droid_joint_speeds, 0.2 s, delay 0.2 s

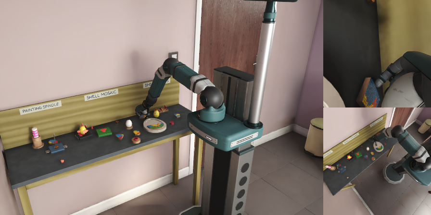R joints 88 70 78 -14 -44, 78 -695 16, -40 -29 -87, 59 -81 0, 31, tips 15 15 125, 15 79 125, 6 43 74. Torso joints 719. Base. Camera 931 925 924, -48 -77 -42, -85 53 0

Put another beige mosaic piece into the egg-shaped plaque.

[0.00, 0.00, 0.00, 0.00, 0.00, 0.92, 0.000, 0.014, 0.000, 0.000, -0.020, 0.000, 0.000, 0.000, 0.000, 0.000, 0.000, 0.000, 0.00]
